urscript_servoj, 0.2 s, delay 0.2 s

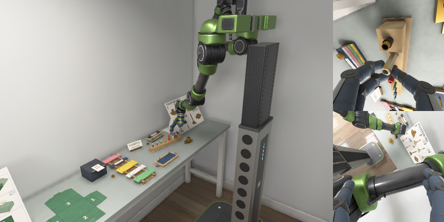R joints 17 81 134 -12 109 0, 247 -234 1629, 10 8 -99, 89 -45 5, 126, tips 0 -75 146, 12 74 147, -12 74 147. L joints -35 28 43 -11 -101 27, 528 8 897, 37 29 -88, -90 33 -26, 4, tips 0 11 145, 12 -16 147, -12 -5 145. Torso joints 832. Base. Camera -557 1335 1723, 61 -71 -35, -76 -65 -3
servoj([0.2897, 1.4128, 2.3400, -0.2065, 1.8979, 0.0064]) # right
rq_move(0) # right
set_thumb([0.000, -0.075, 0.146]) # right
set_index([0.012, 0.074, 0.147]) # right
set_middle([-0.012, 0.074, 0.147]) # right
servoj([-0.6138, 0.4944, 0.7419, -0.1918, -1.7629, 0.4734]) # left
rq_move(247) # left
set_thumb([0.000, 0.011, 0.145]) # left
set_index([0.012, -0.016, 0.147]) # left
set_middle([-0.012, -0.005, 0.145]) # left
set_torso([0.832])
set_base([0.000, 0.000, 0.0000])

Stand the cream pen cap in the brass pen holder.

servoj([0.2898, 1.4146, 2.3412, -0.2062, 1.8953, 0.0068]) # right
servoj([-0.6823, 0.2301, 1.2481, -0.3248, -1.9191, 0.1185]) # left
rq_move(255) # left
set_thumb([0.000, 0.008, 0.144]) # left
set_index([0.012, -0.010, 0.145]) # left
set_base([0.000, 0.000, -0.0001])
